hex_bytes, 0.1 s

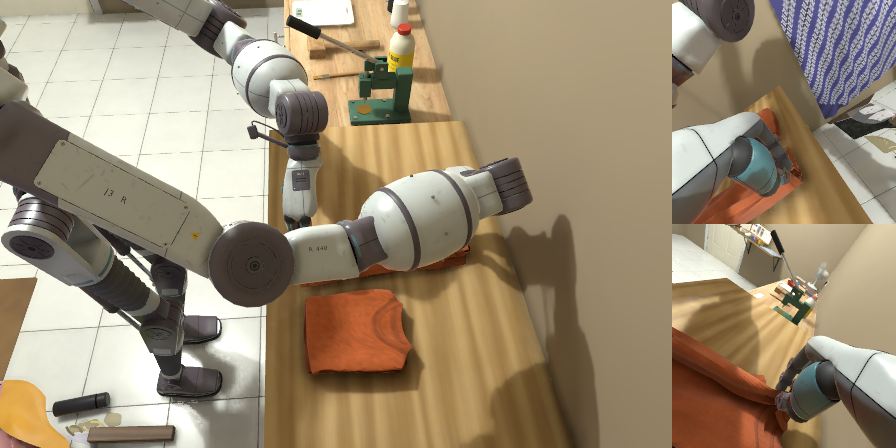R 248 850 670, 0 100 0, -9 0 100, 0, tips 23 51 152, 30 70 154, 5 67 153. L -76 850 625, 1 100 -1, -8 1 100, 0, tips 20 -54 151, 30 -70 155, 6 -63 151. Base. Camera 922, 0 80 60, 100 0 0

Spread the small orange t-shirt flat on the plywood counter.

80284482B800800800FFF80080080080080080080080080080083F835800800800FFF800800800800800800800800800800800800
